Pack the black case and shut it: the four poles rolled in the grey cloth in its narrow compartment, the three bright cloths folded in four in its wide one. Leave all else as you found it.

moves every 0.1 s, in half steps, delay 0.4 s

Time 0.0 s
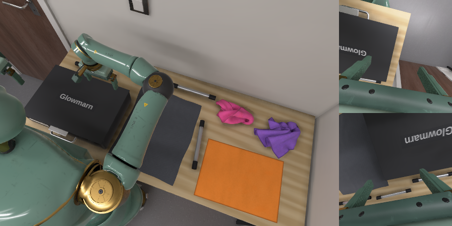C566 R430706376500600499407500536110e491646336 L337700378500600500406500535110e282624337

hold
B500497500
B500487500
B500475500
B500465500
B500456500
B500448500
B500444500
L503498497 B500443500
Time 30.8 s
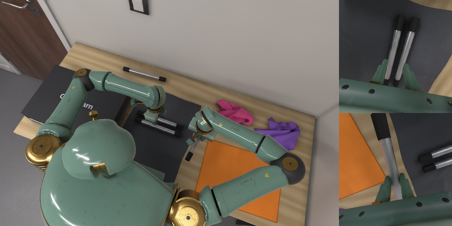C566 R533742330500600500414500552021e585668282 L484742354500600500535500594035e416695373

R492490509500534500500 L479482564
R485492513500534500500e488492521 L482490567
R475494519500532500500 L485496568502498499505
R465496520500532500500 L486498570
R457498523501534502500 L486498570500498500497e496514499
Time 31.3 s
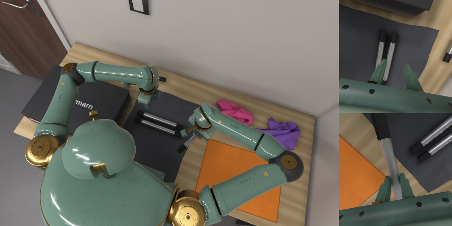C566 R532739332500600500436500576021e584668284 L477733369500600500535500594040e407689375

R456498525501534502500 L487500570500496500500
R456498525501532502500 L487500570
R456498525502532499500 L487500570502498499500
R456498525502534499500 L487500570502498499500
R456498525501534502500 L487500570
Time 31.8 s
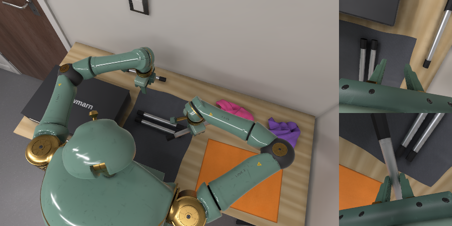C566 R523739338500600500464500593021e579667293 L473732389500600499534501594042e404690375

R456498525501534502500 L487500570502498499500
R456498525501532502500 L490502565
R456498527501532502500 L491508560502498499500
R456500525500534500500 L494520546
R454502526502532499500 L496530533503498501500
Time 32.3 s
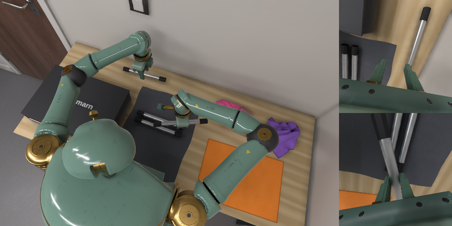C566 R511738345500600500496500600021e571668305 L469733409500600499532501595042e406691375

R452514527502528499500 L499534522
R453528524501522502500 L503534514
R460542520503514501500 L501528510
R471550514502506499500 L500522506502500499500
R485542505 L503516501
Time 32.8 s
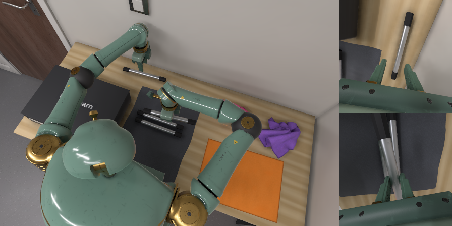C566 R497740354501600500529500596021e558672317 L467739422500600499530501595042e415694374

R494528500 L502508499
R499514498 L502502499
hold
hold
hold
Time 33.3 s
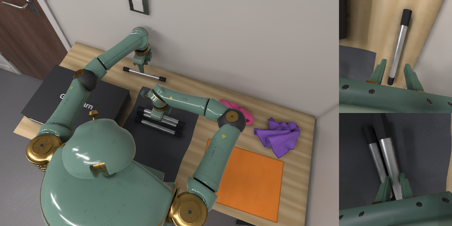C566 R490751357500600500535500593021e552679322 L467745424500600499530501595042e416696373

L497504499
R500500500 L497514499
R500504500 L498526501
R499508498 L501534502500498500500
R497508499498502501500 L501538502
R497506499 L498540501502498499500
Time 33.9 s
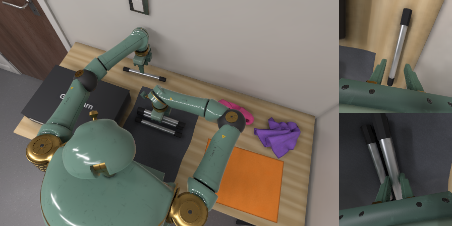C566 R490752357500600501535499594021e552679322 L467746424500600500530500595042e416697373

R497506499 L498542501
R499506498 L500538500
R499504498 L502528499
R499502498 L500516500
L499506498
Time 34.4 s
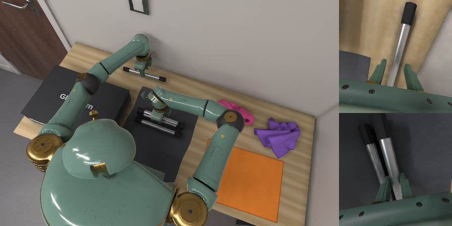C566 R490754357500600500536500593021e551681323 L467756425500600500529500596042e417701372

hold
hold
hold
R499500498
hold
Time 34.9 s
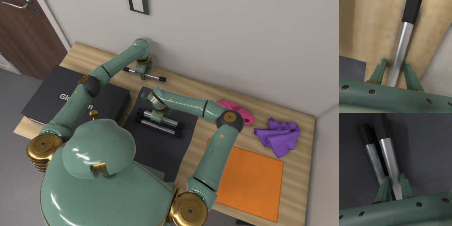C566 R489755357500600500536500593021e551682323 L467762425500600500529500596042e418704371

R499500498
R499502498
hold
R497502499
R497504499
hold
R500502500503498501500
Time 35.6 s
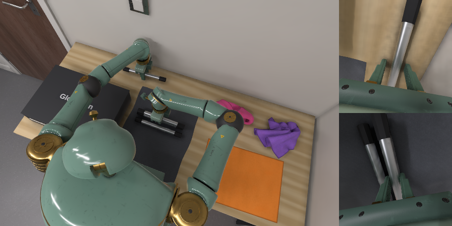C566 R489756357500600500536500593021e551682323 L467762425500600500529500596042e418705371

R499502498
R499498498500500500500
hold
hold
hold
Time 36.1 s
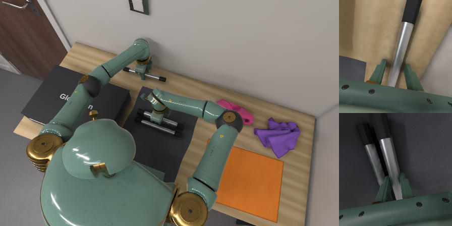C566 R489757357500600500536500593021e551683323 L467762425500600500529500596042e418704371

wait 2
R500500500500500500515 L499498498500500500488
R500498500500500500505
hold
L500500500
R499500498500500500504 L500500500500500500484
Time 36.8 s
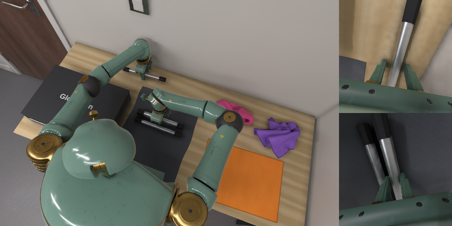C566 R489757357500600500536500593021e551683323 L467762425500600500529500596042e418705371

hold
hold
hold
L499498498500500500490
hold
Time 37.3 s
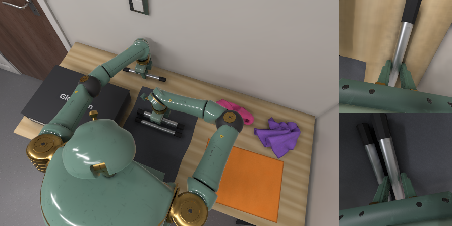C566 R489757357500600500536500593030e551683323 L467762425500600500529500596022e418705371

R500498500500500500505
hold
hold
R499500498500500500497
hold
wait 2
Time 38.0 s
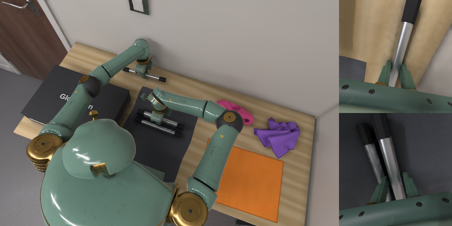C566 R489757357500600500536500593035e551683323 L467762425500600500529500596021e418705371

hold
R499494498 L500484500
R499488498 L499468498
R499478498 L499444498
R499468498 L499422496
R501456497 L498410494
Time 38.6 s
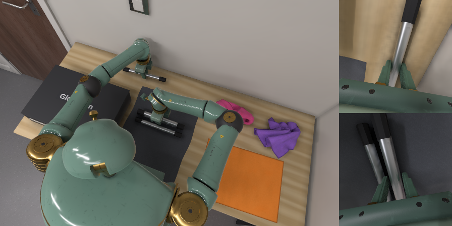C566 R489756357500600500536500593032e551682323 L467761425500600500529500596021e418704371

R502450499 L501410489
R510448499 L506426473500502500500
R522452497 L511444452
R539464497 L517464431498504501500
R554476499 L522478415498506501500
